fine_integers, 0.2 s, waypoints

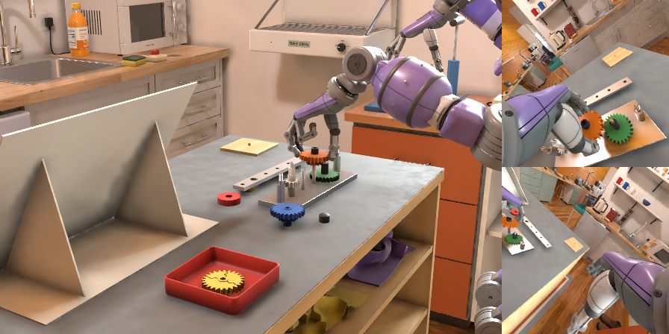R 353 38 215, 0 0 -100, 100 0 0, 96, tips 15 -12 123, 21 106 124, 4 106 125, -13 107 122. L 516 389 84, 1 0 -100, -99 15 -1, 56, tips 15 -10 125, 24 -81 125, 6 -81 125, -11 -43 56. Base. Camera 208 1703 489, 31 -90 -31, -95 -32 -1
35340,3844,21496,22225,22202,-5,9600,1494,-1202,12307,2111,10563,12425,395,10632,12533,-1254,10666,12163,51605,38913,8421,-20437,23728,-54,5650,1533,-953,12462,2414,-8104,12543,611,-8102,12533,-1069,-4291,5580,0,0,0

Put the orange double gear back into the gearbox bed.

35338,3835,21502,22220,22201,-4,9600,1492,-1200,12307,2112,10562,12425,393,10631,12533,-1256,10666,12164,51611,38899,8473,-20433,23723,-68,4165,1598,-2459,12355,2311,-7395,12537,634,-7351,12402,-1072,-4294,5573,-4,1,0
